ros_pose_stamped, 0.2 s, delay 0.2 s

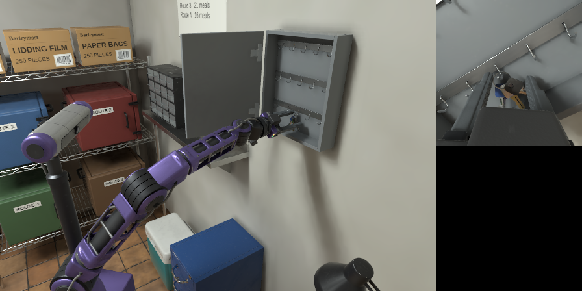R 607 524 1371, 71 70 -1, 56 -57 -60, 44. Camera 555 -507 1731, -20 88 -42, 98 21 -1
pose: {position: {x: 0.6067, y: 0.5238, z: 1.3713}, orientation: {x: -0.709, y: -0.049, z: -0.533, w: 0.460}}
gripper: {position: 0.0442}

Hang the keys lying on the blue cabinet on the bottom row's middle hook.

pose: {position: {x: 0.6110, y: 0.5296, z: 1.3647}, orientation: {x: -0.708, y: -0.049, z: -0.533, w: 0.461}}
gripper: {position: 0.0342}
